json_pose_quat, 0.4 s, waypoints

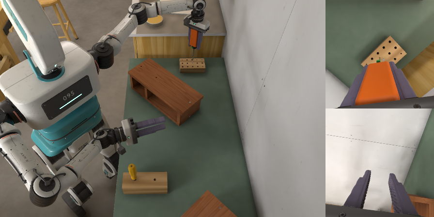R 400 241 218, 48 88 0, 0 0 -100, 40. L 154 764 190, 0 -1 -100, -99 -13 0, 42. Base. Camera 877 -251 1180, -43 45 -78, 73 68 -1
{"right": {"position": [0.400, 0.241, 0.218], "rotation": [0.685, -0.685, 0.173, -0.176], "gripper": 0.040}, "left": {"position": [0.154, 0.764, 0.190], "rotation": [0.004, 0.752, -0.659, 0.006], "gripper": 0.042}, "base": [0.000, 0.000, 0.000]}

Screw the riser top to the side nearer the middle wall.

{"right": {"position": [0.400, 0.241, 0.217]}, "left": {"position": [0.134, 0.790, 0.164], "rotation": [0.003, 0.786, -0.619, 0.001], "gripper": 0.032}}
